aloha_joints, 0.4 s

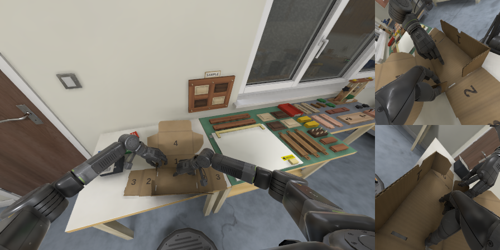R joints 37 31 -67 90 63 -46 -42, 412 -43 13, 16 -1 -99, 11 99 1, 71, tips 12 -12 123, 14 103 124, 6 44 73, -10 41 65, -21 39 58. L joints 49 31 -64 79 79 -67 -62, 467 115 68, 9 13 -99, 10 99 13, 19, tips 17 -51 121, 22 -63 124, 4 -106 125, -12 -107 122, -27 -103 103. Torso joints 389. Base. Camera 73 -12 708, 73 -11 -67, -15 -99 0
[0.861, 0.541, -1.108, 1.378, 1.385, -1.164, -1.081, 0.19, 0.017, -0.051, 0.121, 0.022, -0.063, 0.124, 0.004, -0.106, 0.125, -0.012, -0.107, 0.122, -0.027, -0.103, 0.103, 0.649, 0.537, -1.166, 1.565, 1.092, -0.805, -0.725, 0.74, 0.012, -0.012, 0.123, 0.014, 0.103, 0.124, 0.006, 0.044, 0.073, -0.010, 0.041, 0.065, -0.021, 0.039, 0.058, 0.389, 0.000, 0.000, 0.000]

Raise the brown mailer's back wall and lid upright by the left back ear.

[0.808, 0.586, -1.152, 1.501, 1.261, -1.107, -1.008, 0.04, 0.022, -0.075, 0.107, 0.020, -0.044, 0.115, 0.004, -0.106, 0.125, -0.012, -0.107, 0.122, -0.027, -0.104, 0.103, 0.638, 0.534, -1.171, 1.536, 1.111, -0.787, -0.757, 0.58, 0.015, -0.008, 0.124, 0.015, 0.102, 0.125, 0.006, 0.044, 0.073, -0.010, 0.041, 0.064, -0.021, 0.039, 0.057, 0.388, 0.000, 0.000, 0.000]
